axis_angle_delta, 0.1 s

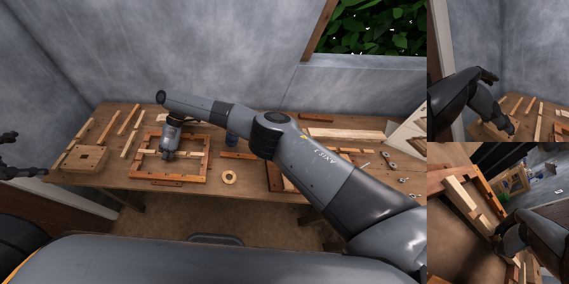R 452 216 31, -1 38 -92, -100 3 2, 11, tips 17 33 123, 25 60 125, 6 61 124, -14 42 56. L 291 490 250, 74 -15 -66, -53 -73 -42, 96, tips 17 13 122, 29 -106 123, 6 -107 125, -13 -40 67. Base. Head 4 54. Camera 123 6 582, 59 4 -81, 7 -100 0

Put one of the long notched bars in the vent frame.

right position: 0.1 0.1 -0.2; gripper: 0.0; thumb: 0.2 1.7 -0.6; index: -0.1 -1.0 -0.3; middle: 0.0 -0.7 -0.3; ring: 0.0 0.0 0.0
left position: 0.0 0.0 0.0; thumb: 0.0 0.0 0.0; ring: 0.0 0.0 0.0
base: 0.0 0.0 0.0
head: 0.1 -0.1
